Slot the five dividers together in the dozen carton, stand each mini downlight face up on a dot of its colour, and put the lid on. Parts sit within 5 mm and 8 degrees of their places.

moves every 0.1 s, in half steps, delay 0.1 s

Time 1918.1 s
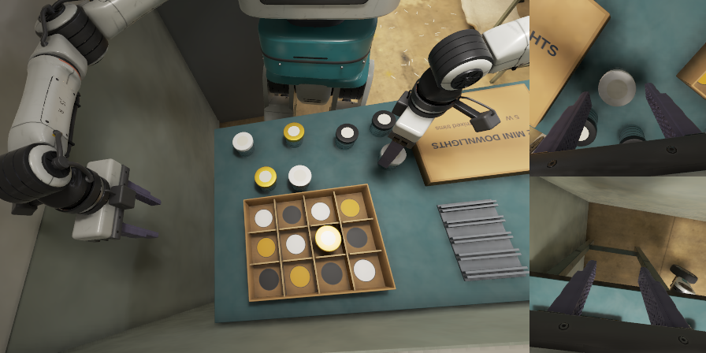C566 R416625279500600500491500600063e398566352 L555641320500600500436500423080e626551327

L518446486
L524430480
L530416475
L532406473e523484536
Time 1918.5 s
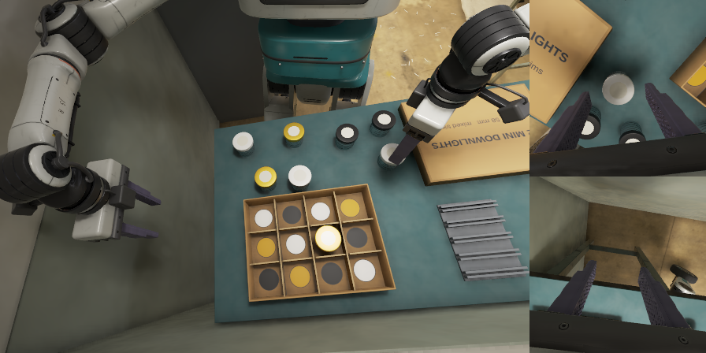C566 R416625279500600500491500600063e398566352 L558630317500600500436500423080e631550333

L530412475e517482530
L526424480e508484520
L520446486
L512464490
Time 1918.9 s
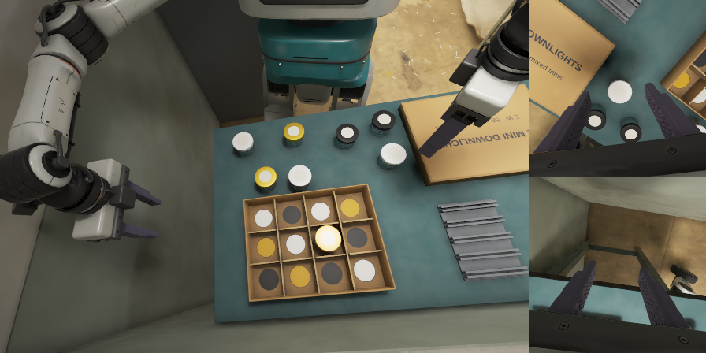C566 R416625279500600500491500600063e398566352 L565611312499600500436500423080e635547340

L506482494
hold
hold
hold
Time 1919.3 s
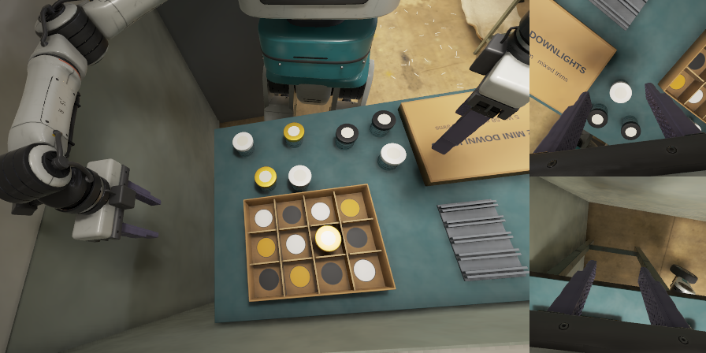C566 R416625279500600500491500600063e398566352 L566606310500600500436500423080e635546340

L494516506
L486534512
L478554518
L470570525
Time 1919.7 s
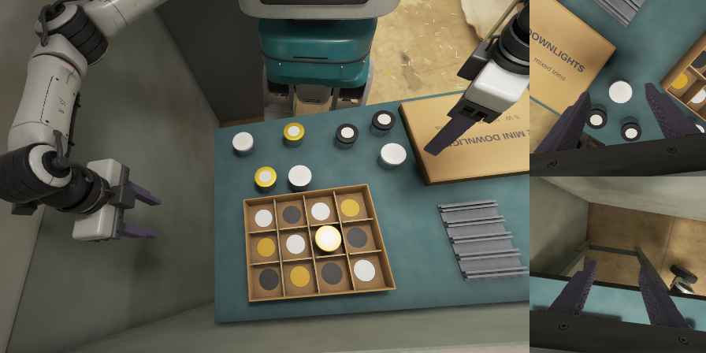C566 R416625279500600500491500600063e398566352 L564611312500600500436500423080e635547339

L464584529
L465592531e475504464
L472586524e475506466
L480574518e479514470
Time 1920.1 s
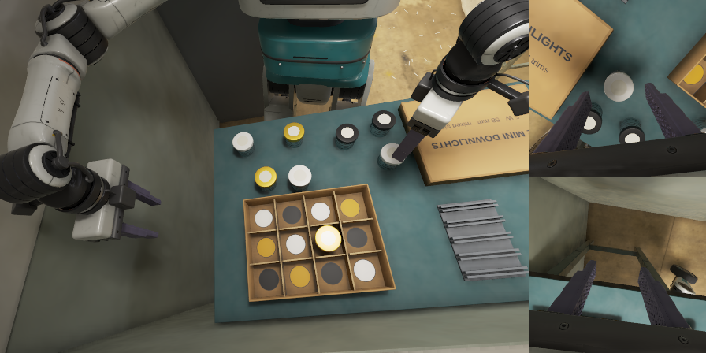C566 R416625279500600500491500600063e398566352 L557629318501600500436501423080e630548333

L486556510e488516478
L494538504e490512486
L498520500
hold
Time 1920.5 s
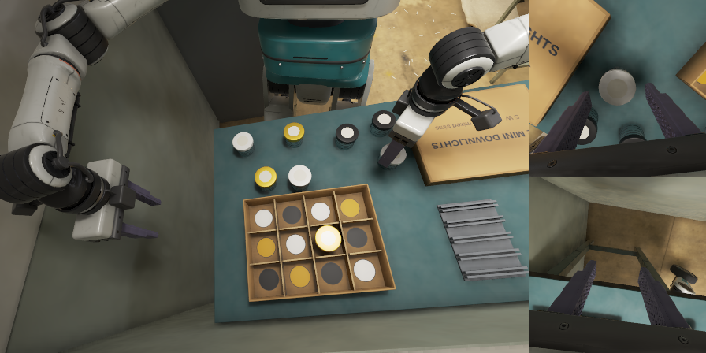C566 R416625279500600500491500600063e398566351 L555641320500600500436500423080e626551327

hold
hold
hold
L504484496
L510466492
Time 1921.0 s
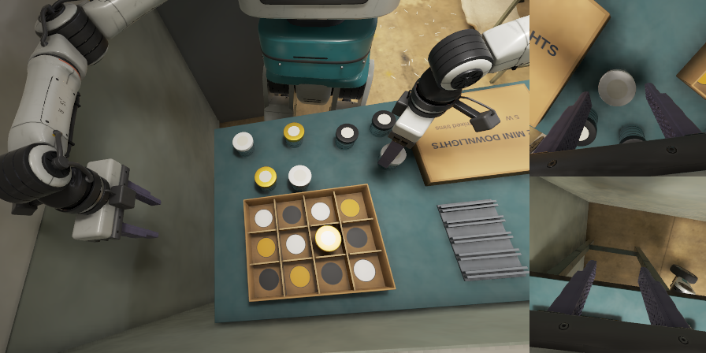C566 R416625279500600500491500600063e398566352 L555640320500600500436500423080e626551327

L518448486
L524430480
L530414475
L532406473e525484538
